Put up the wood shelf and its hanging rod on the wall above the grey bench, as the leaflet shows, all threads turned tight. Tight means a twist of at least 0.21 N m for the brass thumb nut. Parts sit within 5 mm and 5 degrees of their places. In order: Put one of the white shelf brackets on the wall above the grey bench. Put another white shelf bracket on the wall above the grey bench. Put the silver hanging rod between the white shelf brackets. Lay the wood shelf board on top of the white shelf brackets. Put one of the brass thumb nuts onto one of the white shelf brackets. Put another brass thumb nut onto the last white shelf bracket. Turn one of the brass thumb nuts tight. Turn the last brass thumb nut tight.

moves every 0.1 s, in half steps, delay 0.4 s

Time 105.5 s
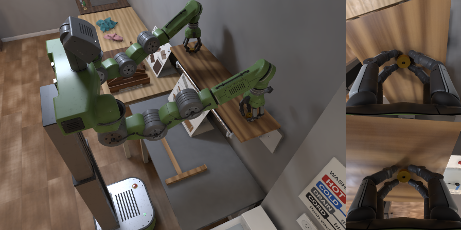C547 R594704435504600501555499416021t518481647i518518646m482518647r482482647e521669417 L536704573503600502597497522020t519518646i518482647m482482647r482518647e472669533

R493500499496384500500e503494501 L494500496496384497500e506500504
R495496498496384497500 L494498496496384497500e505498502
R494500496496384497500e503500501 L494500496496384497500e506500504
R494500496496384500500 L494498496496384497500e506500504
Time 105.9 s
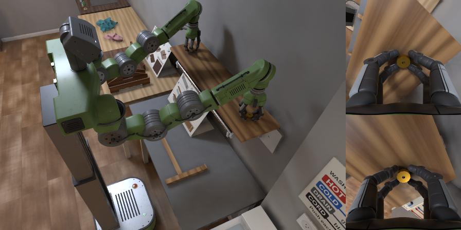C547 R594704435504600501599496488019t518483647i518517647m482517647r482483647e522671418 L536704573503600502547497588019t518517646i518482647m482483647r482517647e472667532

R495498498496386500500e507496501 L494500496496384497500e506500504
R493498499495386498500e504498503 L494500496496384497500e507500506
R493500499495384498500 L494500496495384498500e507502506
R493500499495382498500e504502503 L495498498496384497500e507500506
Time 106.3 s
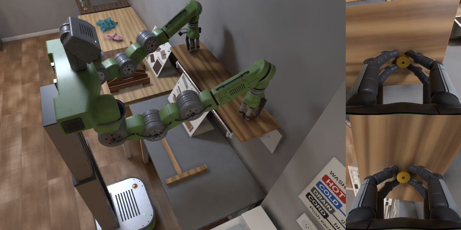C547 R594704435504600501573496568018t518483647i518517647m482517647r482483647e521671417 L536704573503600502462499593018t518517646i518482647m482483647r482517647e472667532

R495498498497384499500 L495498498496384497500e506500504
R493500499497384499500e503498501 L494500496496384497500e504500505
R494500496495384498500 L494500496496384497500e504500503
R494500496495384498500e504502503 L494500496496384497500e506502504
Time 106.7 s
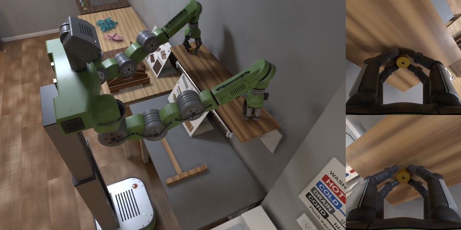C547 R594704435504600501507499600018t518483647i518517647m482517647r482483647e522671418 L536704573503600502409502541018t518517646i518482647m482483647r482517647e472667532

R495498498496384497500e501498502 L494498496496384497500e506500504
R493498499496384497500 L494500496496384497500e506500504
R493500499495384498500e504502503 L494500496496384497500e505500502
R495498498495384498500e501494502 L495498498496384497500e506502504
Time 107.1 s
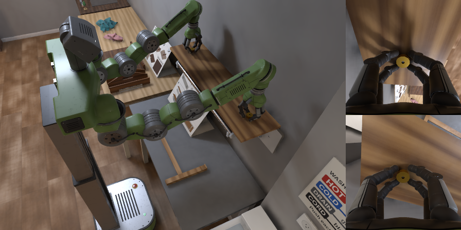C547 R594704435504600501421502561018t518483647i518517647m482517647r482483647e522671418 L536704573503600502415503448018t518517646i518482647m482483647r482517647e472667532

R495498498495384498500 L495498498496384497500e506506504
R493500499496384497500e505508502 L494500496496384497500
R493500499497384499500 L496500495496384497500e502490499
R494500496496392500500 L494498496497392499500e502492499
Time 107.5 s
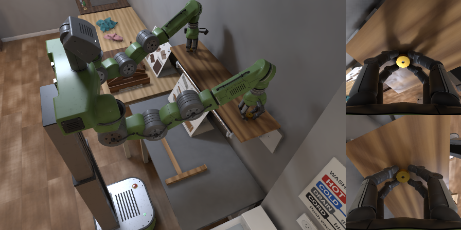C547 R594704435504600501402504479018t518483647i518517647m482517647r482483647e522671418 L536704573503600502485502401018t518517646i518482647m482483647r482517647e472667532

R494498496497432499500 L494498496499432498500
R493500499499476498500
L495500498500496500500
L495498498
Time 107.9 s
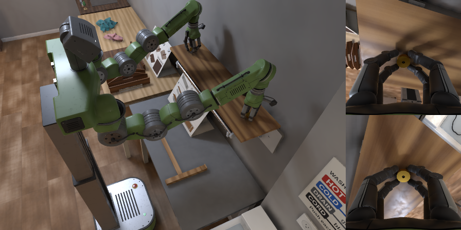C547 R594704435503600501452503412018t518483647i518517647m482517647r482483647e522671418 L536704573503600501565499424018t518517646i518482647m482483647r482517647e471666532

hold
Rt500504500i500497500m500497500r500503500 L494500496500502500500t500498500i500503500m500503500r500497500
R494500496500504500500t500506500i500495500m500495500r500505500 L496500495500506500500t500495500i500505500m500505500r500495500
R494500496500512500500t500506500i500495500m500495500r500505500 L496500495500512500500i500505500m500505500r500495500
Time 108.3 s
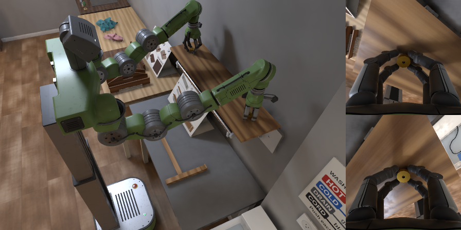C547 R594704435504600501470502404018t518483647i518517647m482517647r482483647e522672418 L536704573503600502579499439018t518517646i518482647m482483647r482517647e471665532

R495498498503528501500t500506500i500495500m500495500r500505500 L494498496502528499500t500495500i500506500m500505500r500495500
R495498498503548501500t500506500i500495500m500495500r500505500 L495498498503548501500t500495500i500506500m500505500r500495500
R492498497503580501500t500501500i500499500m500494500r500505500 L495500498503580501500t500501500i500501500m500505500r500495500e513522509
R492498497503606501500t500504498i500496498m500495498r500503498 L494500496503606501500t500502500i500500499m500505500r500499500
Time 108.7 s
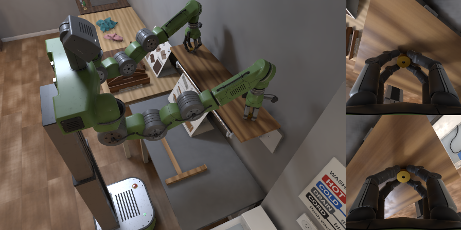C547 R594704435504600501468502405011t518487647i518514647m482514647r482486647e522672418 L536704573503600502577499437012t518513646i518486647m482486647r482514647e471665532

R493500499504616500500t500510495i500489495m500489494r500510495e496484500 L492500497504616503500t500495498i500509496m500507497r500492496
R493500499504618500500t500516492i500483491m500483490r500517491e501496502 L495500498504618503500t500488496i500517493m500512494r500486493e509510505
R493498499504620500500t500516492i500481491m500482491r500518491e505500502 L494500496504620503500t500484493i500522490m500517490r500481490e506502504
R493496499505620502500m500482491r500518491e505502502 L494498496503620501500e504500503
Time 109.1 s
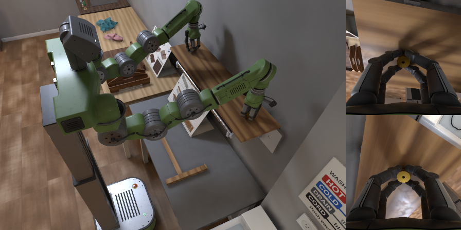C547 R594704435503600501429503430006t518489648i518511647m482511648r482490647e521670417 L536704573503600502541500409006t519511647i518489647m482492647r482510647e472668532

R493496499505620502500t499511495m500485493r500515492e507502501 L493498494503620501500r500482491e503498501
R492496497504620500500e505498502 L493496494505620502500e503498501
R492496497504620500500e504498503 L493496494505620502500t499491496e505500502
R492496497505618502500e505502502 L493496494504620503500e505500502
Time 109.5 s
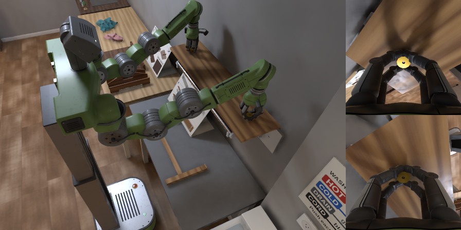C547 R594704435504600501401504511000t519495645i518507645m482506644r482494645e520668417 L536704573503600502455503411000t519505645i518494645m482496645r482507645e473670533

R492496497505620502500e505498502 L491496495504620503500e504500505
R492496497504620500500e507498501 L491496495505620502500e504500503
R493496499504620500500e507504501 L491496495505620502500e505502502
R493496499504620500500e505502502 L492496497504620503500e505500502
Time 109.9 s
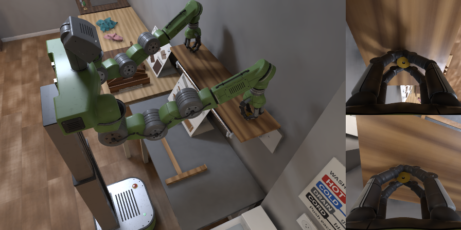C547 R594704435504600501446501584000t519495645i518507645m482506645r482494645e520668417 L536704573503600502402503479000t520503644i518494645m482496644r482506645e473670533

R492496497504620500500e503500501 L492496497504620503500e504500503
R492496497504620500500e504500500 L492496497504618500500e504502503
R493496499504620500500e506498499 L492496497504620500500e504502503
R493496499504620500500e507500501 L492496497505620502500e505502502
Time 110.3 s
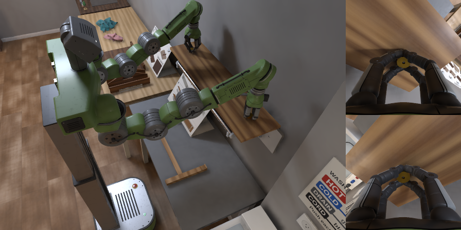C547 R594704435503600501531498595000t519495645i518507645m482506645r482494645e521668417 L536704573503600502422501563000t520503644i518494645m482496644r482506645e473670533

R493496499504620500500e504500500 L492496497505620502500e505500502
R493496499504618500500e504500500 L492496497504620500500e504500503
R493496499504618500500e504500500 L493496499504620500500
R493496499504620500500e504500500 L493496499504620500500e506502504
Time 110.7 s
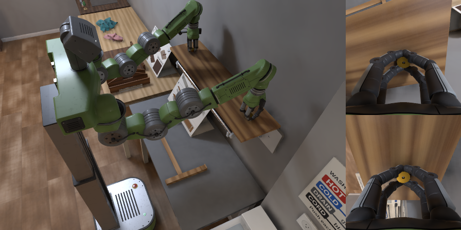C547 R594704435503600501594497535000t519495645i518507645m482506645r482494645e520667417 L536704573503600501500499600000t520503644i518494645m482496644r482506645e473670533

R493496499504622500500e503502501 L495496498504620503500e503494501
R493496499504620500500e503502501 L495498498504618503500e504498500
R493496499504620500500e500494500 L494496496503620501500
R493496499504612500500e500490500 L494496496503612501500
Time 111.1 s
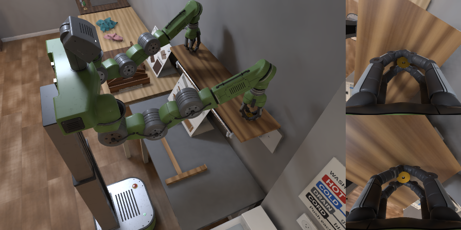C547 R594704435503600501591497460000t519495645i518507645m482506645r482494645e520667417 L536704573503600502571497571000t520503644i518494645m482496644r482506645e473671533

R493496499502570499500 L494498496502570499500
R493496499502526499500 L494496496502526499500
Rt499508495i500487493m500488494r500512494
Rt499506497i500489495m500491496r500510496
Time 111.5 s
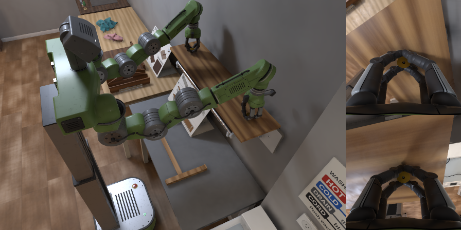C547 R594704435503600501515501401000t519495646i518507645m482506645r482494645e520667417 L536704573503600502598498479000t520503644i518494645m482496644r482506645e473671533

hold
hold
hold
R494494501
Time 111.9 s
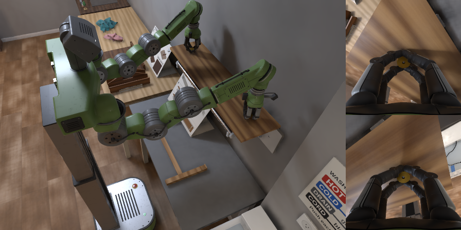C547 R594704435504600501494502400000t519495645i518507645m482506645r482494645e520666417 L536705573503600502591498459000t520503644i518494645m482496644r482506645e473672533

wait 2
R493492499499498498500t499507496m500490495r500511495 L494496496499498498500i500518491
R493492499499494498500t499503498i500493496m500495497r500506497 L494494496499494498500t499497498i500511495m500508496r500489495
R493492499500488500500t499495500i500502499m500504500r500497500 L494494496500486500500t499506500i500499499m500496500r500501499
R493492499500478500500t499489501i500509501m500510502r500491501 L494494496500476500500t499513502i500490501m500488502r500510501
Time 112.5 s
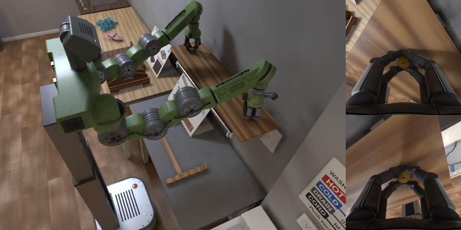C547 R594704435503600501494502400000t519495646i518507646m482506645r482493645e520666417 L536705573503600502591498459000t520503644i518494645m482496644r482506645e473672533

R493492499499454498500t499489501i500509501m500511502r500490501 L494494496499454498500t499513502i500489501m500488502r500511501
R492498497497430499500t500491501i500508501m500509501r500490501e513524505 L492496497496428497500t499510502i500489501m500489502r500511502
R494504496496408500500t500497500i500503500m500506500r500496500 L494502496496406497500t499503501i500493501m500495501
R496504497495392498500m500501500r500499500 L496502495496392497500i500498500m500499500r500501500
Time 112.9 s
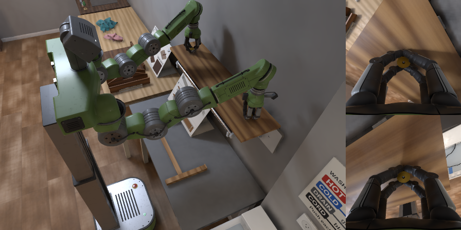C547 R594704435503600501501501400001t519492645i518509645m482508645r482492645e520666417 L536704573503600502594498465000t520507645i518493645m482493645r482507645e473672533

R495502498495384498500t500501500m500499500r500501500e506510504 L496502495497386499500t500499500i500501500r500499500e501494497
R495502498496384500500 L495500498497384499500i500502500e504502500
R493500499496384500500e504500503 L494500496496384497500e504504500
R492500497496384497500e500496500 L494498496496384497500e504500503
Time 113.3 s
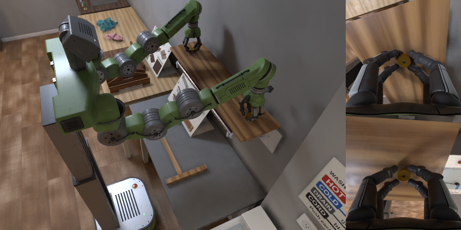C547 R594703435504600501555499416020t518482646i518517646m482519646r482482646e521669417 L536704573503600502598496522021t518518647i518481647m482482647r482518647e472669533

R492500497496384497500 L494500496495384498500e505502502
R494500496495384498500e505502502 L494498496496384497500e504502503
R495500498496384500500 L495500498496384497500e503504501
R495498498496384500500e505498502 L495502498496384497500e503504501
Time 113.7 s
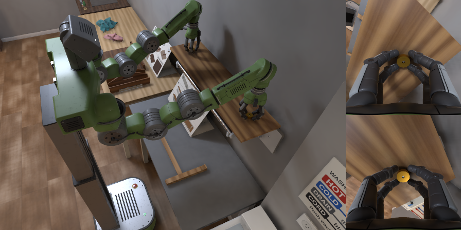C547 R594703435504600501599496488019t518483647i518517646m482518646r482483646e522670418 L536704573503600502546496589019t518517647i518483647m482482647r482517647e472668532

R495500498495384498500e503498501 L495500498496384497500e504500503
R493500499495384498500 L494500496495384498500e504502500
R493498499496384500500e501500502 L494500496496384497500e504502500
R493500499496384500500e503496501 L494500496496384497500e503500501
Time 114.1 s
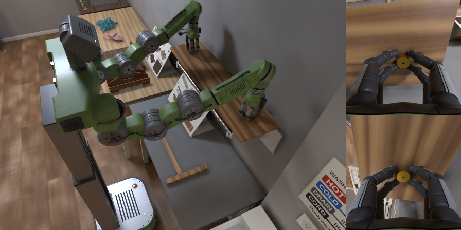C547 R594703435504600501573496568019t518483647i518517646m482517646r482483646e522671418 L536704573503600502462499593019t518517647i518483647m482482647r482517647e472668532

R494500496496386497500e503500501 L496500495496384497500e504498503
R495500498496384497500 L496500497496384497500e505502502
R495498498495384498500e504502503 L496500497496384497500e503504501
R495498498495384498500e501494502 L496498497496384497500e503506501
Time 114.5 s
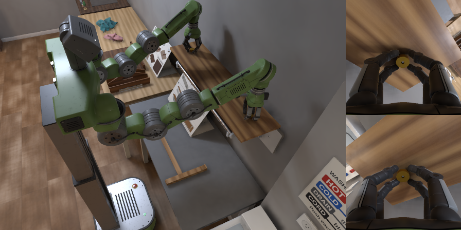C547 R594704435503600501496499600019t518483647i518517646m482517646r482483646e522670418 L536704573503600502405502531018t518517647i518483647m482482647r482517647e472668532

R493498499495384498500 L495498498496384497500e504504503
R493500499496384500500e505504502 L495500498496384497500e502504499
R493500499496384500500e503498501 L494500496496384497500e502502499
R494498496496384497500e503498501 L494498496496384497500e503500501
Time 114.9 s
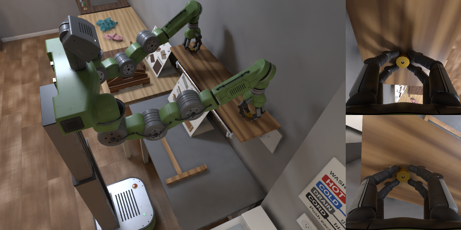C547 R594704435504600501421502561019t518483647i518517646m482517646r482483646e522671418 L536704573503600502415503448018t518517647i518483647m482482647r482517647e472667532

R494500496496384497500 L494498496496384497500e504502503
R495498498496384497500e505504502 L495498498496384497500e502500499
R495498498495384498500 L496500497496384497500e501494497
R495498498495392498500 L495498498496392497500
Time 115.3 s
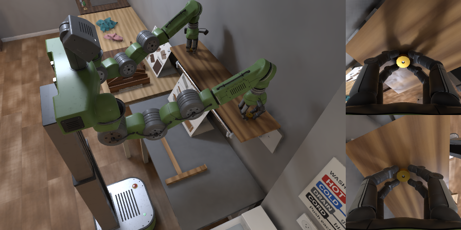C547 R594704435503600501402504480018t518483647i518517646m482517646r482483646e522670418 L536704573503600502485502401018t518517647i518483647m482482647r482516646e472667532

R493500499497432499500 L494498496499432498500e502492499
hold
hold
R495498498500500500500 L495500498500500500500
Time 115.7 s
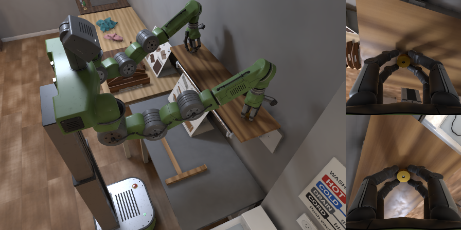C547 R594704435504600501452503412018t518483647i518517646m482517646r482483646e522671418 L536704573503600502565499424018t518517647i518483647m482483647r482517647e471667532

hold
hold
hold
hold
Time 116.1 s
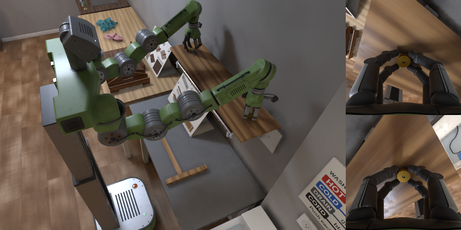C547 R594704435504600501470502405018t518483647i518517646m482517646r482483646e522672418 L536704573503600502579499439018t518517647i518483647m482483647r482517647e471665532

R492500497
R492502497 L496500497
hold
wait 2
R495498498502504499500t500505500i500496500m500495500r500505500 L495498498500504500500t500494500i500505500m500505500r500495500
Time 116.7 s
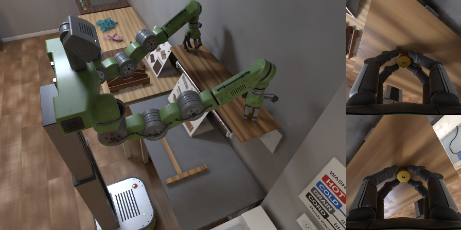C547 R594704435504600501470502405018t518483647i518517646m482517646r482483646e522672418 L536704573503600502579499439018t518517647i518483647m482483647r482517647e471665532

R495498498502512499500 L494498496500512500500
R495500498500528500500t500505500i500496500m500495500r500505500 L496498495502530499500t500494500i500505500m500505500r500495500
R494498496501550502500t500505500i500496500m500495500r500505500 L496498495502550499500t500499500i500505500m500505500r500495500
R492498497503580501500t500505500i500496500m500495500r500505500 L494500496503578501500i500505500m500505500r500495500e513522509
R493498499504604500500t500503500i500496500m500500499r500502500 L493500499504604503500i500501500m500505500r500499500
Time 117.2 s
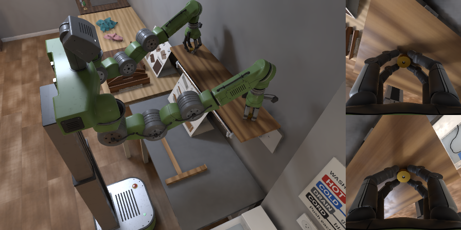C547 R594704435504600501468503405014t518485647i518516646m482515647r482485647e522672418 L536704573503600502578499437013t518514647i518485647m482485647r482515647e471665532

R493500499504616500500t500500499i500495500m500500499r500499500e499486498 L495500498504618503500t500498499i500503499m500502499r500497499
R495498498504618500500i500495500e503492501 L495500498504618503500t500492497i500510496m500508496r500490496e507510506
R495500498505620502500i500495500e504498500 L494500496504618503500t500487495i500517492m500514493r500483492
R495500498505620502500t500504499i500496498m500496499r500505499e507502501 L494498496504620503500t500486494i500520490m500518491r500480490e504498503
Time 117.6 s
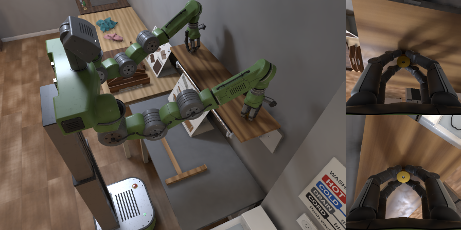C547 R594704435504600501429503430005t518490647i518511646m482511647r482491647e521670417 L536704573503600502541501409006t518512647i518489647m482491647r482510647e472668532

R495500498504620500500t500510497i500489494m500488495r500513495e504502503 L494498496503620501500t500488494e501492502
R493500499504620500500t500514494i500482490m500482491r500519491e505504502 L494498496503620501500i500519490
R493498499505620502500i500481490m500483492r500517491e507502501 L494496496505620502500i500518491e505500502
R493498499505618502500t500512494i500481490r500517491e507498501 L494496496505620502500t499491496
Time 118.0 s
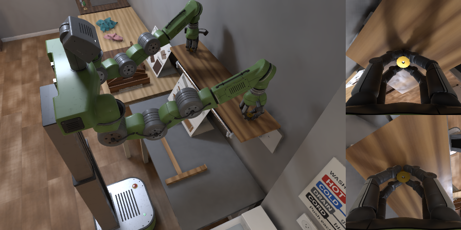C547 R594704435504600501401503511002t518489646i518508647m482512646r482490646e521667417 L536704573503600502455503411000t519506645i518492646m482494645r482507646e473671533

R493498499504620500500i500482491r500516492e507500501 L493496494504620503500e504496503
R493498499504620500500e507502501 L492496497504620503500e504494503
R493498499504620500500i500483491e507500501 L492496497504620503500e504496503
R495498498504620500500e507500501 L492496497505620502500e504498503
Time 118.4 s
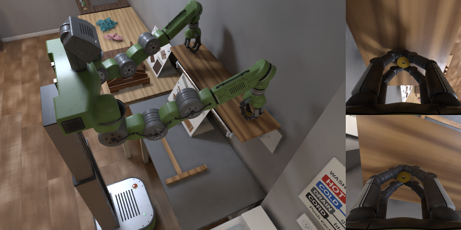C547 R594704435504600501437502578000t519494645i518506646m482508645r482495645e521668417 L536705573503600502405504468000t520504644i518494645m482497645r482506645e473671533

R495498498504618500500e506500499 L492496497505618502500e503498501
R492498497506620499500e504500500 L492496497505620502500
R495498498506620499500e506502499 L494496496505620502500e504502505
R495498498505620502500e507500501 L492496497503620501500e504494503
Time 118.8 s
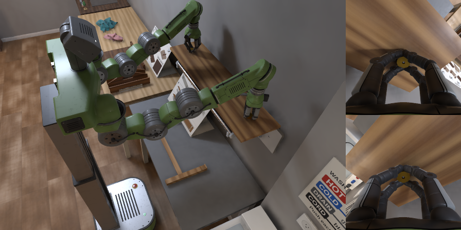C547 R594704435504600501521499598000t519494645i518506646m482507645r482495645e520668417 L536705573503600501416502554000t520503644i518494645m482497645r482506645e473670533

R493498499505620502500e507500501 L493496499503620501500e504496503
R493498499504620500500e507504501 L493496499504620500500e504502503
R493498499504620500500e505502502 L494496496504620500500e505502502
R493498499504620500500e507500501 L495496498505620502500i500518491m500515492r500482491e505500502
